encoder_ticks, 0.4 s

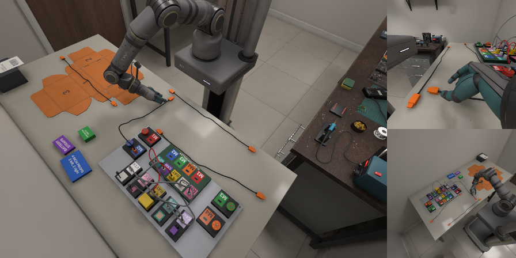R joints -2 59 -24 92 -128 -93 68, 355 13 37, -69 18 -70, 21 98 5, 12, tips 13 22 104, 13 57 106, 6 37 62. Torso joints 578. Base. Camera 748 511 696, -45 -36 -82, -67 74 5
2026,2722,1775,3091,589,985,2825,12,13,22,104,13,57,106,6,37,62,578,0,0,2048

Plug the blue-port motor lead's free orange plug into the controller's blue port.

2022,2718,1775,3111,590,998,2814,13,14,22,104,13,57,106,6,36,62,578,0,0,2048
